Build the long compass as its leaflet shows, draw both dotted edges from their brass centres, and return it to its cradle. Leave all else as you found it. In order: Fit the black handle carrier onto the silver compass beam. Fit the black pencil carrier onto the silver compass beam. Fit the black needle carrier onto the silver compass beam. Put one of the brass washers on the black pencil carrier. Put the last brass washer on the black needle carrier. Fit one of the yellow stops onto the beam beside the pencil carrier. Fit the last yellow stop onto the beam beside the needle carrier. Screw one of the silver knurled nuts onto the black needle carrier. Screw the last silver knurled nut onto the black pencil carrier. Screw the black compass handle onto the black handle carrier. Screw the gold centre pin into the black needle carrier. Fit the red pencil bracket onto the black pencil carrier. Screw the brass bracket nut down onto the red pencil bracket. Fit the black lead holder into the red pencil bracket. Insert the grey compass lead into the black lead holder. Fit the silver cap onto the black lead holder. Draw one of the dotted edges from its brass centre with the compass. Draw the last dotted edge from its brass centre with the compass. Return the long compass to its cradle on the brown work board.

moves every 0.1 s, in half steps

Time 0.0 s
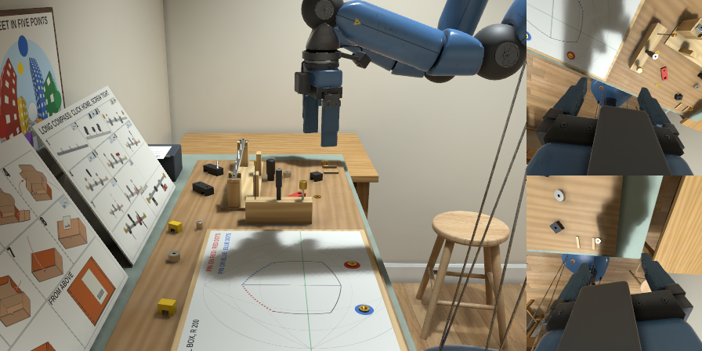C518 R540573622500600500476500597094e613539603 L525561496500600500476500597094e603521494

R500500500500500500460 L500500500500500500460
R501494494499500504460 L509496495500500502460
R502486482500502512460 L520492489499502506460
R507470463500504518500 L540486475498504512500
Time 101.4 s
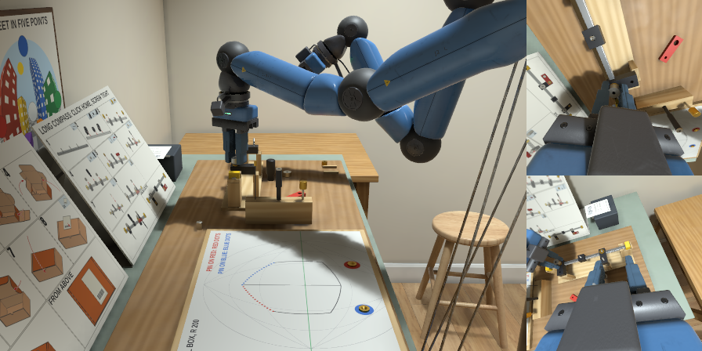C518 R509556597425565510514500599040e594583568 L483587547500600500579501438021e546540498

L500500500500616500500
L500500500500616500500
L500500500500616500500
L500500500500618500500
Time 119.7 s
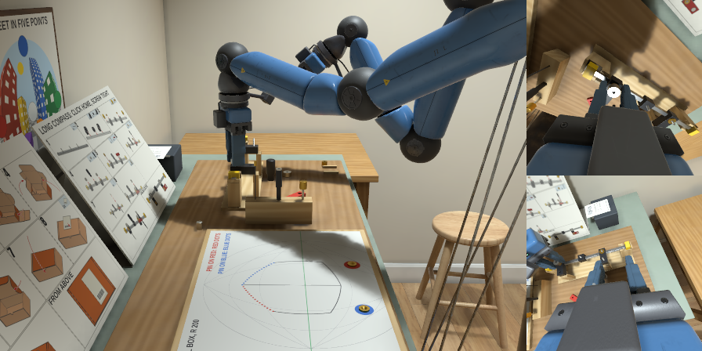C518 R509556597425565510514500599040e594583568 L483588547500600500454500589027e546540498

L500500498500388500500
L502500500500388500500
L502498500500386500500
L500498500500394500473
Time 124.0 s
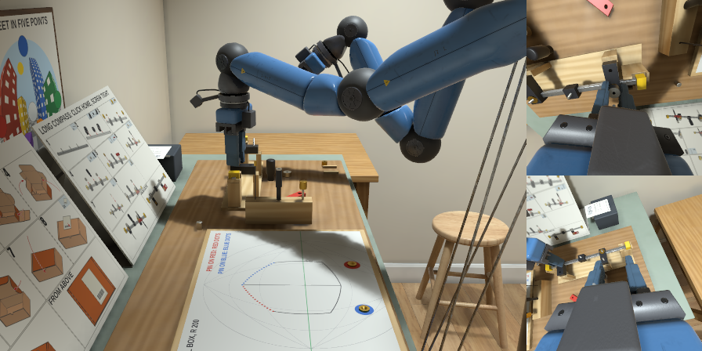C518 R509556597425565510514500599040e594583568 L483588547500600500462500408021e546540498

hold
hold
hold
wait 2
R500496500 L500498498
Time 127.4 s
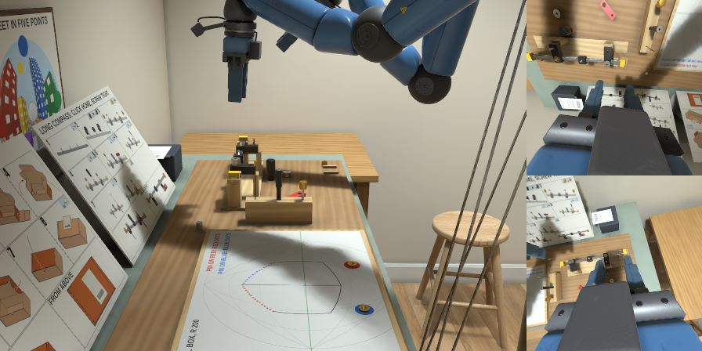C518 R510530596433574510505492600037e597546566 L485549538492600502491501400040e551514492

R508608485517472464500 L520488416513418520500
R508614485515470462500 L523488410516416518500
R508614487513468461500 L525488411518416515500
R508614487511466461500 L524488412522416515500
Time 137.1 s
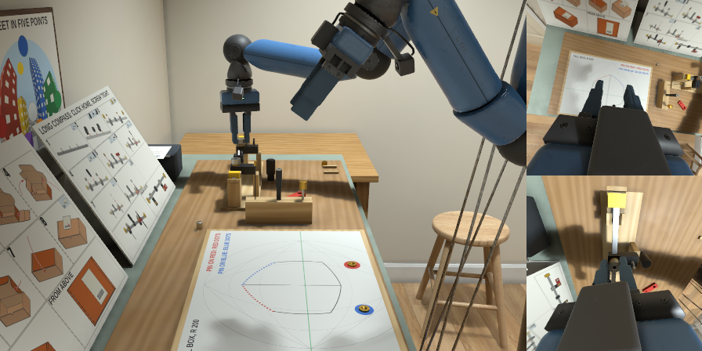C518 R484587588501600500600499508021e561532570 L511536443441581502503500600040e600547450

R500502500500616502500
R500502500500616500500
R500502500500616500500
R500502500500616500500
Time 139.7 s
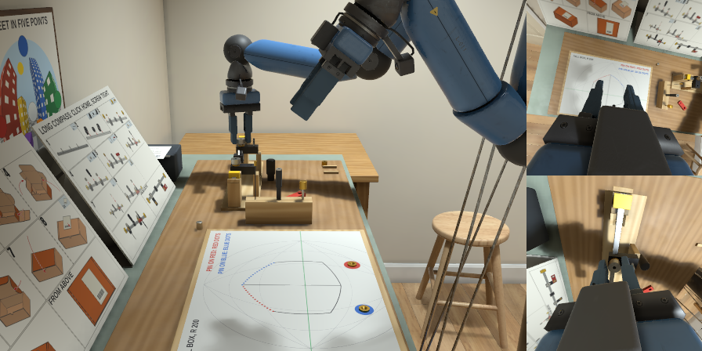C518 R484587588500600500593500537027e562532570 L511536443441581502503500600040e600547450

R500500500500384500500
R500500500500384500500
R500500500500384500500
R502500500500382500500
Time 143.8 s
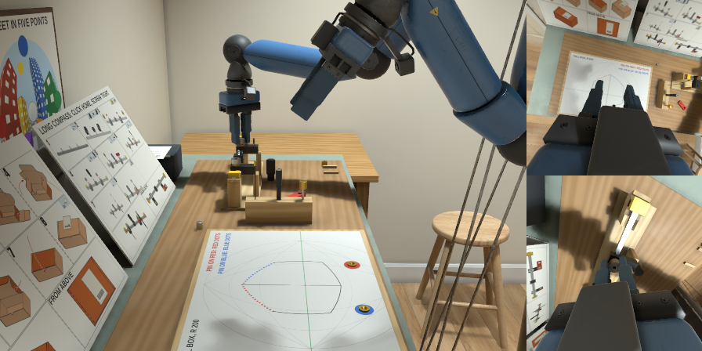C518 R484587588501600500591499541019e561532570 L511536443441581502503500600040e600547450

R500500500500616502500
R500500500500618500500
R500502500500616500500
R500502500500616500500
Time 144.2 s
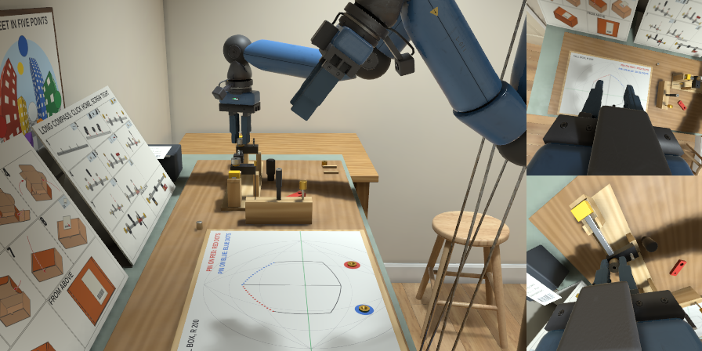C518 R484587588501600500589499455019e561532570 L511536443441581502503500600040e600547450

R500500500500616500500
R500500500500616500500
R500500500500616502500
R500500500500590502500
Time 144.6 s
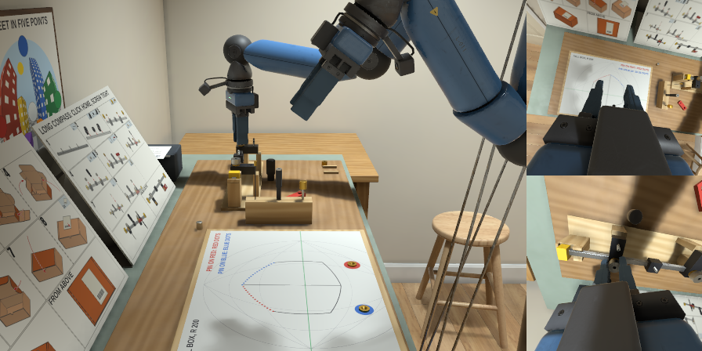C518 R484587588500600500522500402019e562532570 L511536443441581502503500600040e600547450

R500500500500544500500
hold
hold
R500500500500500500510
R500500500500500500508
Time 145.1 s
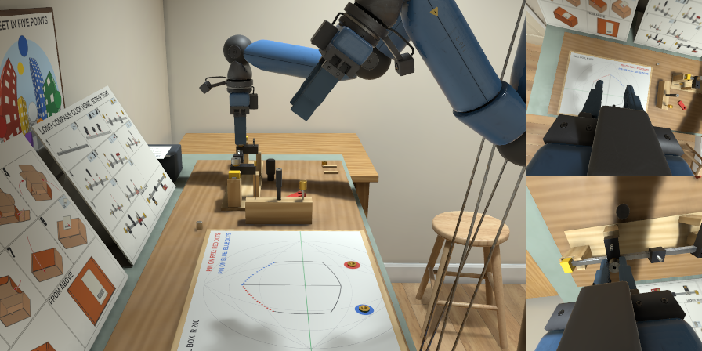C518 R484587588500600500503500400019e561532570 L511536443441581502503500600040e600547450

hold
hold
hold
hold
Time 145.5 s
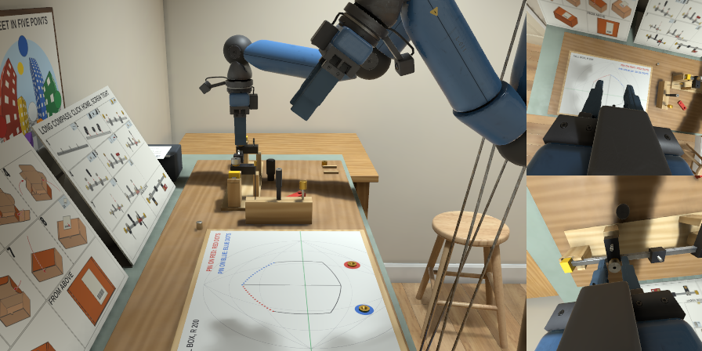C518 R484587588500600500503500400027e561532570 L511536443441581502503500600040e600547450

R500500500500492502500
R502500500500450500500
R502498500500406500500
R500498500500388500500
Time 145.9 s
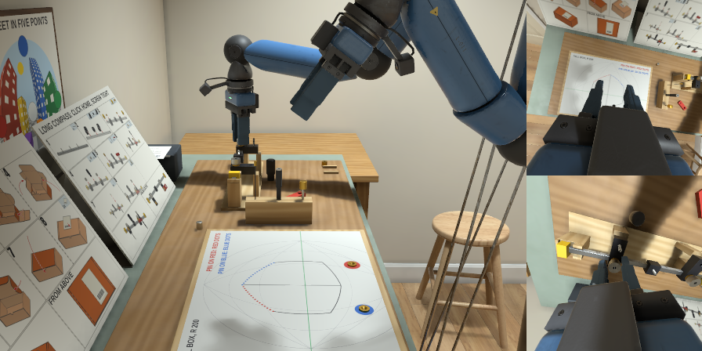C518 R484587588500600500549500413027e562532570 L511536443441581502503500600040e600547450

R500500500500384500500
R500500500500384500500
R500500500500384500500
R500500500500384500500
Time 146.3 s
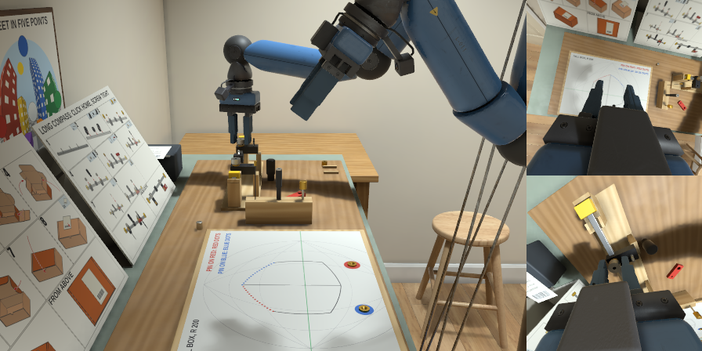C518 R484587588500600500598500482027e562532570 L511536443441581502503500600040e600547450

R500498500500384500500
R500498500500382500500
R500500498500384500500
R500500498500384500500
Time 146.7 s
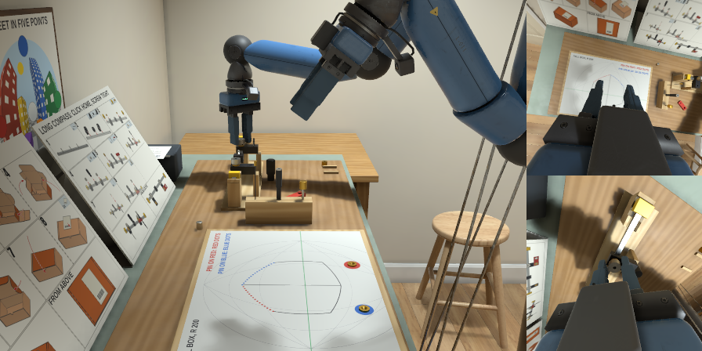C518 R484587588500600500576500565027e562532570 L511536443441581502503500600040e600547450

R500500500500384500500
R502500500500384500500
R502500500500384500500
R500498500500382500500
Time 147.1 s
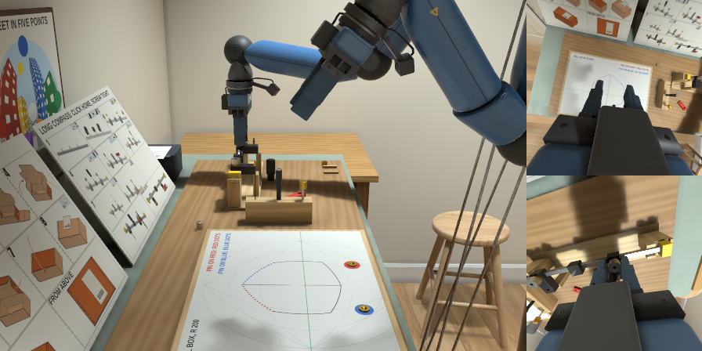C518 R484587588500600500497500600027e562532570 L511536443441581502503500600040e600547450

R500498500500382500500
R500500500500384500500
R500500500500384500500
R500498500500384500500
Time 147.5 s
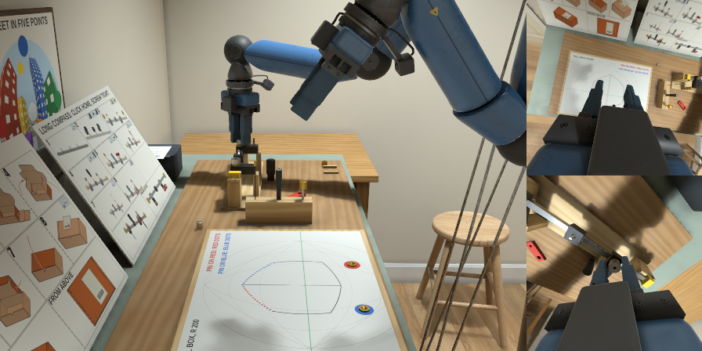C518 R484587588500600500421500561027e562532570 L511536443441581502503500600040e600547450

R500498500502384500500
R500500500502384500500
R500500500500382500500
R500500500500384500500
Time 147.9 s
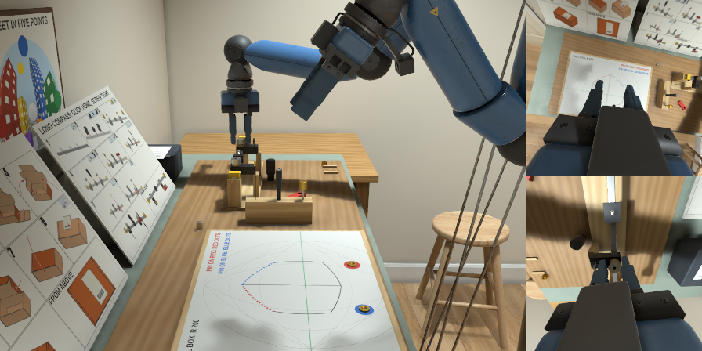C518 R484587588500600500403500477027e562532570 L511536443441581502503500600040e600547450

R502500500500384500500
R502500500500384500500
R500498500500390500473
R500498500500432500500
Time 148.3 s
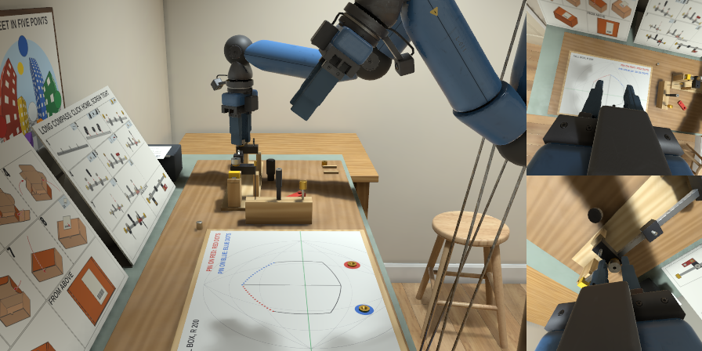C518 R484587588500600500450500413027e562532570 L511536443441581502503500600040e600547450

hold
hold
R500500500500500500500
hold
R500500500500508500500
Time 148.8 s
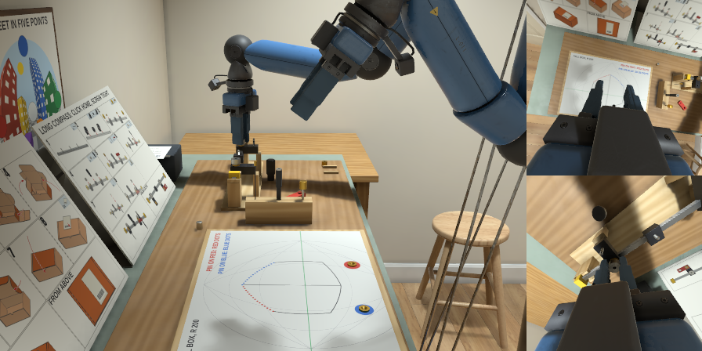C518 R484587588500600500453500411021e562532570 L511536443441581502503500600040e600547450

R500500500500548500500
R500500500500592500500
R500500500500614500500
R500500500500616500500
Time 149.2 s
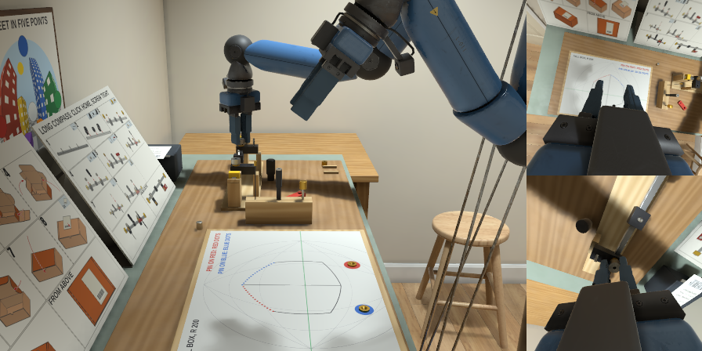C518 R484587588500600500412500452021e562532570 L511536443441581502503500600040e600547450

R500500500500616500500
R500500500500616500500
R500500500500616502500
R500500500500618502500
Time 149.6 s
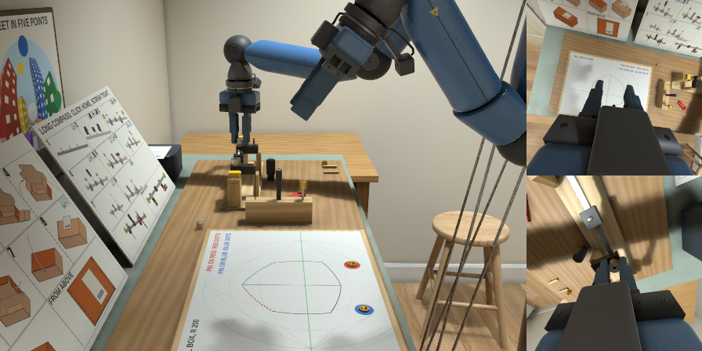C518 R484587588500600500407500537021e562532570 L511536443441581502503500600040e600547450

R500500500500618500500
R500500500500616500500
R500500500500616500500
R502500500500616500500
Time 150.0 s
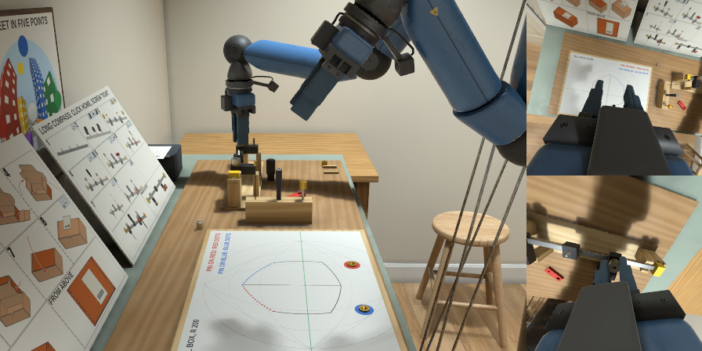C518 R484587588500600500471500596021e562532570 L511536443441581502503500600040e600547450

R502500500500616502500
R500500500500616502500
R500500500500618500500
R500500500500618500500
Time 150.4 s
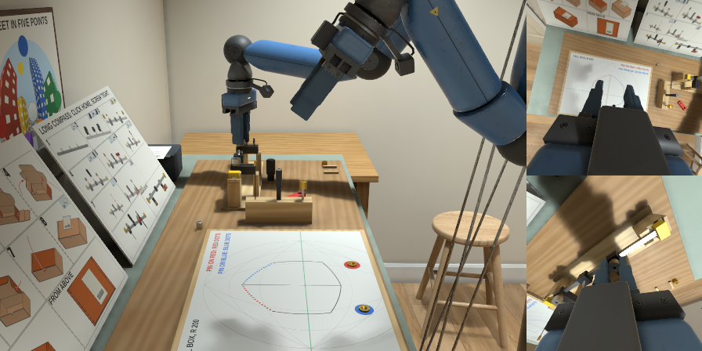C518 R484587588500600500556500583021e562532570 L511536443441581502503500600040e600547450

R500500500500616500500
R500500500500616500500
R500500500500616500500
R500500500502616500500
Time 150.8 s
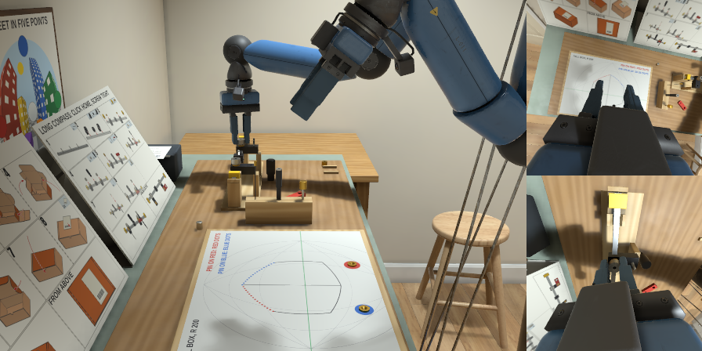C518 R484587588501600500600499509021e561532570 L511536443441581502503500600040e600547450

R500500500502616500500
R500500500500616500500
R500500500500616502500
R500500500500616500500
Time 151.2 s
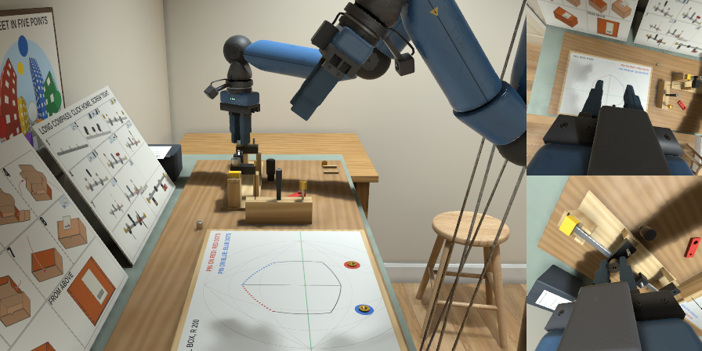C518 R484587588500600500570500429021e562532570 L511536443441581502503500600040e600547450

R500500500500618500500
R500500500500610500500
R500500500500568500500
hold
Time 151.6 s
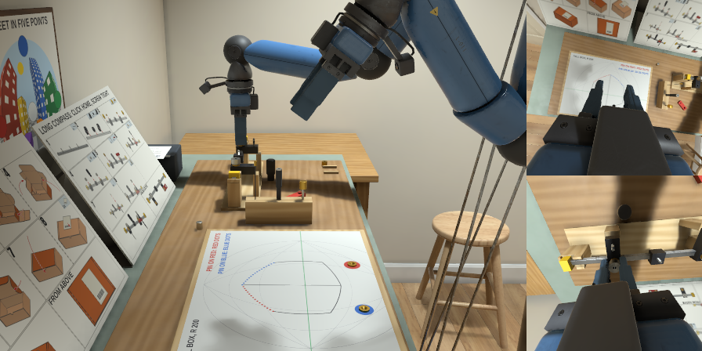C518 R484587588500600500504500400021e562532570 L511536443441581502503500600040e600547450

hold
hold
R500500500500500500510
R500500500500500500506
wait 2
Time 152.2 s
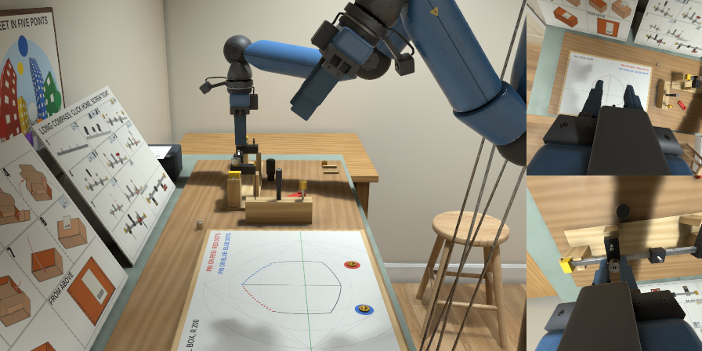C518 R484587588500600500503500400027e562532570 L511536443441581502503500600040e600547450

hold
hold
R500500500500474500500
R500500500500428500500
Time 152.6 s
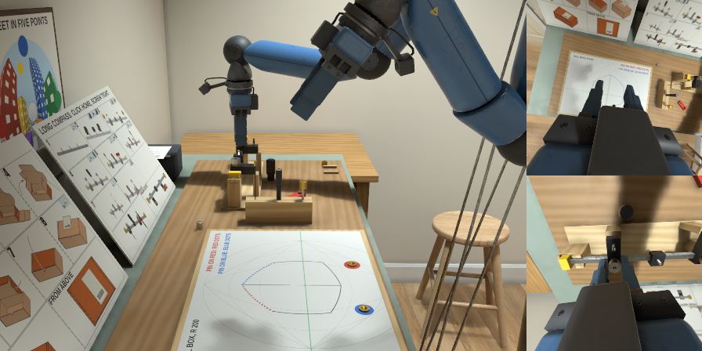C518 R484588588501600500519500402027e561532570 L511536443441581502503500600040e600547450

R500498500500394500500
R502498500500384500500
R502500500500384500500
R500500500500384500500
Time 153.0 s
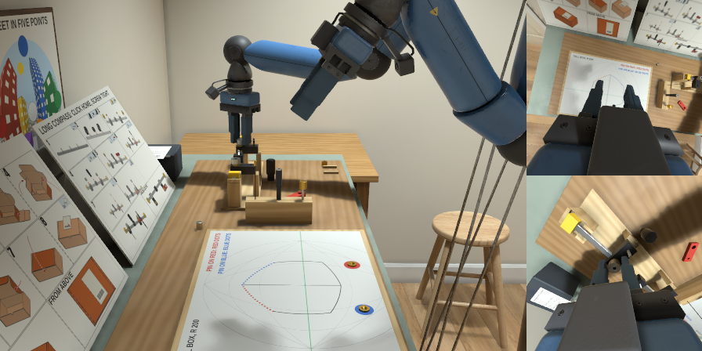C518 R484588588501600500587500451027e562532570 L511536443441581502503500600040e600547450

R500498500500382500500
R500498500500382500500
R500500500500384500500
R500500500500384500500
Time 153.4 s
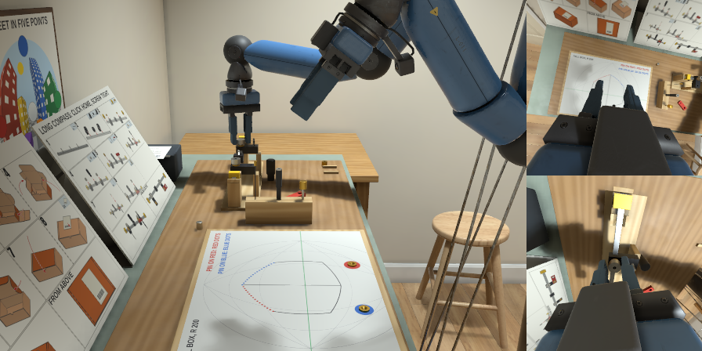C518 R484587588500600500593500537027e562532570 L511536443441581502503500600040e600547450

R502500500500384500500
R500500500500384500500
R500500500500384500500
R500498500500384498500
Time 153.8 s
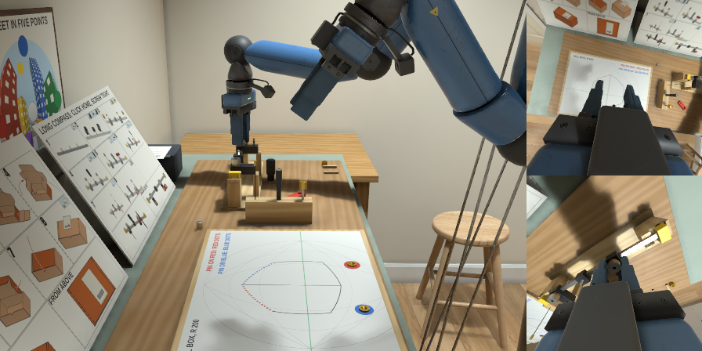C518 R484588588500600500530500595027e562532570 L511536443441581502503500600040e600547450

R502500500500384498500
R500500500500382500500
R500500500500382500500
R500498500500384500500
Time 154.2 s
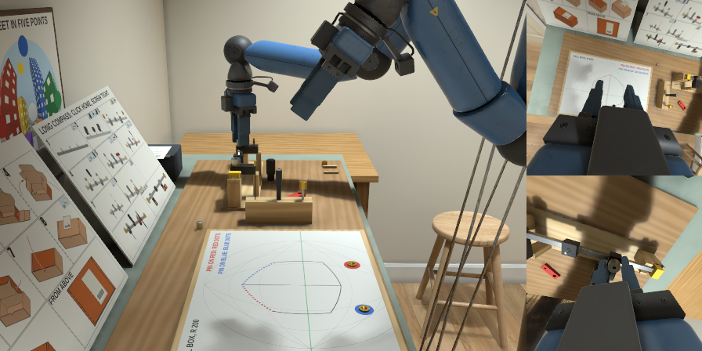C518 R484588588500600500445500583027e562532570 L511536443441581502503500600040e600547450

R500498498500384500500
R500500500500384500500
R500500500500382500500
R500498500500382500500
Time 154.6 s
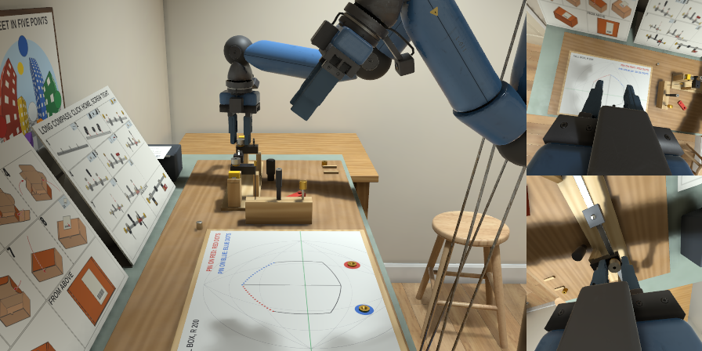C518 R484587588500600500400500510027e562532570 L511536443441581502503500600040e600547450

R500498500500384500500
R500500500500384500500
R502500500500384500500
R502500500500384500500
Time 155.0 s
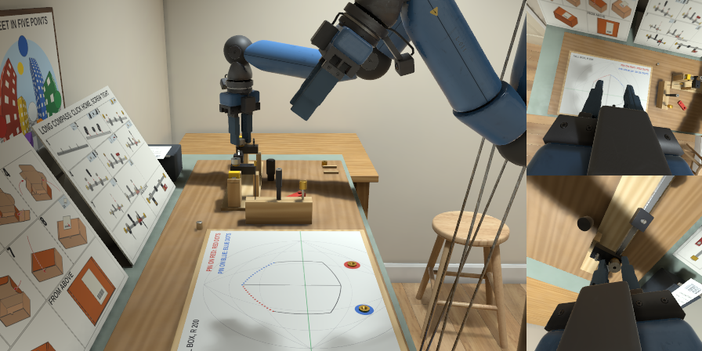C518 R484587588500600500429500429027e562532570 L511536443441581502503500600040e600547450

R500500500500410500473
R500500500500456500500
hold
hold
